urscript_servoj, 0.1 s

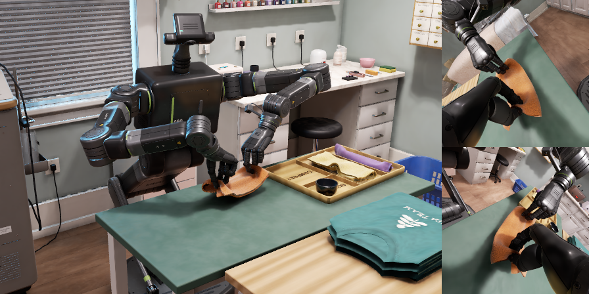R joints 88 39 -69 91 111 -82 -54, 487 -104 71, -1 0 -100, -27 96 0, 3, tips 15 36 124, 24 54 125, 7 55 125, -10 41 57, -22 41 51. L joints 115 42 -104 115 101 -45 -5, 443 47 72, 0 0 -100, -27 96 0, 1, tips 14 -35 124, 24 -50 126, 6 -51 125, -10 -40 59, -21 -40 54. Torso joints 176. Base. Camera 1764 -915 738, -79 51 -34, 54 84 1
servoj([1.5412, 0.6749, -1.2032, 1.5947, 1.9405, -1.4319, -0.9424]) # right
rq_move(247) # right
set_thumb([0.015, 0.036, 0.124]) # right
set_index([0.024, 0.054, 0.125]) # right
set_middle([0.007, 0.055, 0.125]) # right
set_ring([-0.010, 0.041, 0.057]) # right
set_little([-0.022, 0.041, 0.051]) # right
servoj([2.0022, 0.7345, -1.8116, 1.9993, 1.7707, -0.7888, -0.0892]) # left
rq_move(253) # left
set_thumb([0.014, -0.035, 0.124]) # left
set_index([0.024, -0.050, 0.126]) # left
set_middle([0.006, -0.051, 0.125]) # left
set_ring([-0.010, -0.040, 0.059]) # left
set_little([-0.021, -0.040, 0.054]) # left
set_torso([0.176])
set_base([0.000, 0.000, 0.0000])

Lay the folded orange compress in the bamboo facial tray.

servoj([1.5411, 0.6757, -1.2037, 1.5940, 1.9399, -1.4335, -0.9434]) # right
rq_move(254) # right
set_thumb([0.021, 0.079, 0.100]) # right
set_index([0.019, 0.034, 0.115]) # right
set_middle([0.004, 0.033, 0.113]) # right
set_ring([-0.011, 0.043, 0.056]) # right
set_little([-0.022, 0.042, 0.051]) # right
servoj([2.0020, 0.7348, -1.8121, 1.9993, 1.7704, -0.7898, -0.0903]) # left
rq_move(255) # left
set_thumb([0.021, -0.077, 0.100]) # left
set_index([0.016, -0.027, 0.114]) # left
set_middle([0.004, -0.029, 0.112]) # left
set_ring([-0.010, -0.041, 0.057]) # left
set_little([-0.021, -0.041, 0.052]) # left
set_base([0.000, 0.000, -0.0005])
